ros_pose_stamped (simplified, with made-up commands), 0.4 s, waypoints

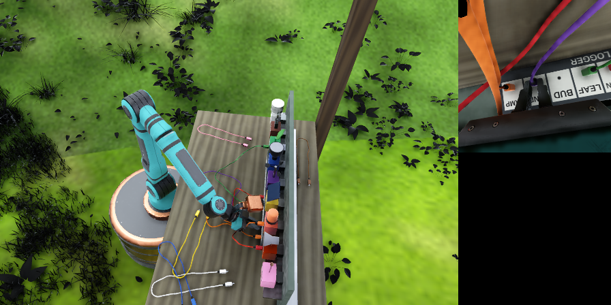R 647 -238 869, 84 10 -53, -11 99 0, 13. Base. Camera 662 -924 2198, -14 62 -77, 97 23 2
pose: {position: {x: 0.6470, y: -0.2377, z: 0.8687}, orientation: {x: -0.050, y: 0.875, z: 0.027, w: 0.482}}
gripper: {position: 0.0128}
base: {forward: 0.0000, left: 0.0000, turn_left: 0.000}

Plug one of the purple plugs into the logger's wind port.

pose: {position: {x: 0.6482, y: -0.2377, z: 0.8679}, orientation: {x: -0.049, y: 0.872, z: 0.030, w: 0.486}}
gripper: {position: 0.0278}
base: {forward: -0.0001, left: 0.0000, turn_left: 0.000}
